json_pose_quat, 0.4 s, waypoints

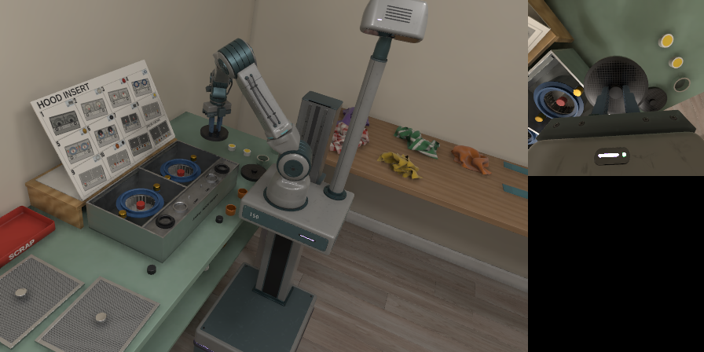R -148 -420 1022, 0 0 -100, -88 48 0, 25. Base. Camera 1198 271 1834, -79 -26 -56, -40 90 16
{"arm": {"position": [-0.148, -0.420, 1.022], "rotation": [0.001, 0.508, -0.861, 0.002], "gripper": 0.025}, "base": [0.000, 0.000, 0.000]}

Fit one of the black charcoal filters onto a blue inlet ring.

{"arm": {"position": [-0.148, -0.420, 1.023], "gripper": 0.000}, "base": [0.115, 0.000, 0.005]}
